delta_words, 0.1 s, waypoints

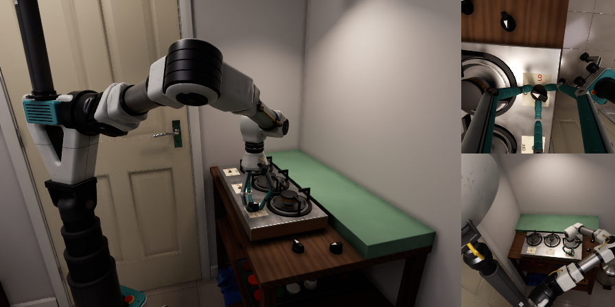R 67 459 783, -1 100 1, -97 -1 23, 31, tips 0 -20 199, 19 12 200, -20 12 200. Base. Camera 1335, -1 32 95, 100 3 0

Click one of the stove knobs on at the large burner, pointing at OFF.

R left 2 up 6 cw 15 tipleft 1 open 6t500497500i503501500m497502500 B500499500
